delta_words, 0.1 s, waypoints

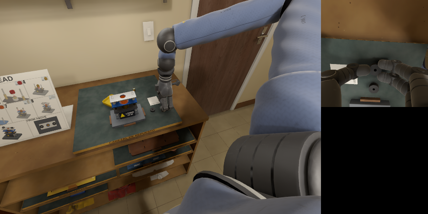R 14 554 568, -4 100 -1, 33 0 -94, 15, tips 0 -21 158, 15 17 159, -15 17 160. Base. Camera 588, 0 70 71, 100 0 0

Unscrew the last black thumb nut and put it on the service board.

R down 10 tipaway 1 tipright 1 close 14t500505497i500497499m500496498 B500500500
